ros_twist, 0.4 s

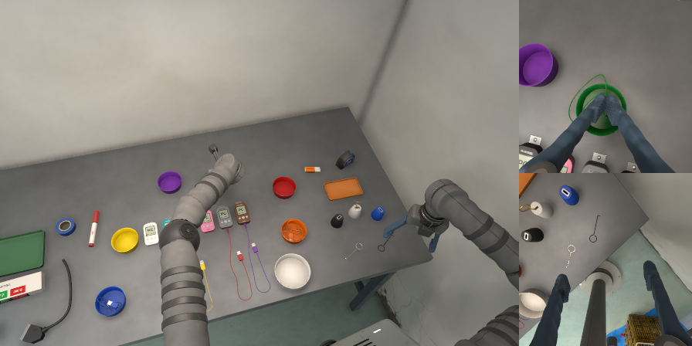R 435 -385 193, 0 0 -100, -42 -91 0, 124. L 795 208 48, 43 23 -87, 24 -96 -14, 0. Camera 19 162 1227, 56 -9 -83, -10 -99 4

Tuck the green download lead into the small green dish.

right_twist: {linear: {x: 0.000, y: 0.000, z: 0.000}, angular: {x: 0.00, y: 0.00, z: 0.00}}
right_gripper: {position: 0.124}
left_twist: {linear: {x: 0.001, y: 0.000, z: -0.016}, angular: {x: 0.00, y: 0.00, z: 0.00}}
left_gripper: {position: 0.016}
